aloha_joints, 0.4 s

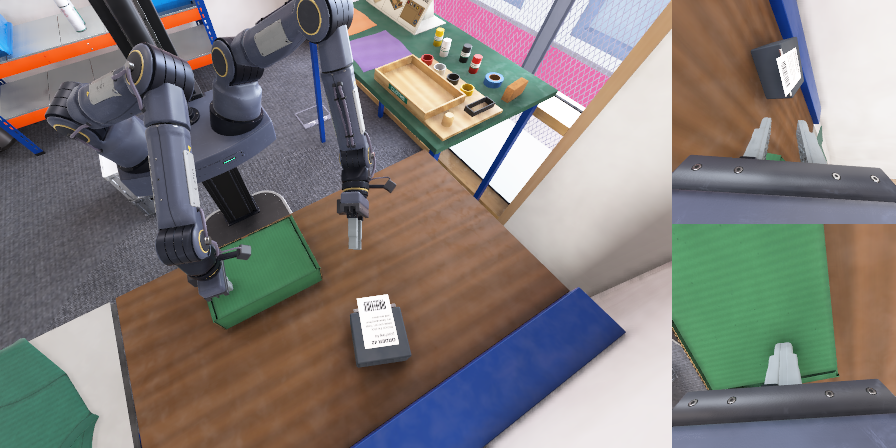R joints -48 81 -68 81 -123 -62 79, 544 -83 91, 0 0 -100, 98 -18 0, 0. L joints 17 51 -10 99 -67 -46 -87, 620 235 123, 78 -48 -41, 20 -42 88, 31. Torso joints 574. Base. Camera 904 49 784, -47 23 -86, 50 87 -4
[0.288, 0.896, -0.171, 1.720, -1.170, -0.794, -1.519, 0.28, -0.836, 1.407, -1.192, 1.409, -2.150, -1.082, 1.386, 0.00, 0.574, 0.000, 0.000, 0.000]

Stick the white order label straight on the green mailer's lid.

[0.208, 0.939, -0.039, 1.481, -1.329, -0.253, -0.915, 0.31, -0.834, 1.411, -1.189, 1.408, -2.149, -1.079, 1.386, 0.00, 0.573, 0.000, 0.000, 0.000]
